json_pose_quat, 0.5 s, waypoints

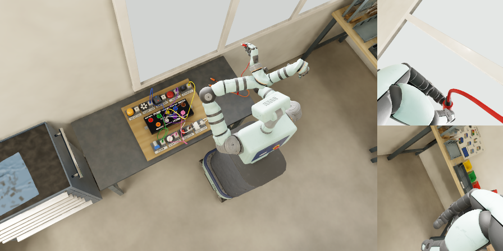R 270 -521 1058, -25 -4 -97, 17 -99 0, 11, tips 13 23 104, 13 55 105, 5 37 62. L 451 -53 1452, 96 2 -29, -29 11 -95, 1, tips 12 -30 104, 13 -49 106, 6 -38 52. Base. Camera -154 722 2694, 26 -22 -94, -47 -88 7
{"right": {"position": [0.270, -0.521, 1.058], "rotation": [0.010, 0.988, 0.082, -0.129], "gripper": 0.011, "thumb": [0.013, 0.023, 0.104], "index": [0.013, 0.055, 0.105], "middle": [0.005, 0.037, 0.062]}, "left": {"position": [0.451, -0.053, 1.452], "rotation": [0.451, -0.540, 0.593, -0.391], "gripper": 0.001, "thumb": [0.012, -0.030, 0.104], "index": [0.013, -0.049, 0.106], "middle": [0.006, -0.038, 0.052]}, "base": [0.000, 0.000, 0.000]}

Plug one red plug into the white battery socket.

{"right": {"position": [0.270, -0.520, 1.059], "index": [0.013, 0.056, 0.105]}, "left": {"position": [0.472, 0.035, 1.360], "rotation": [0.387, -0.556, 0.642, -0.359], "gripper": 0.000, "thumb": [0.015, -0.054, 0.094], "index": [0.018, -0.025, 0.095], "middle": [0.005, -0.038, 0.052]}}
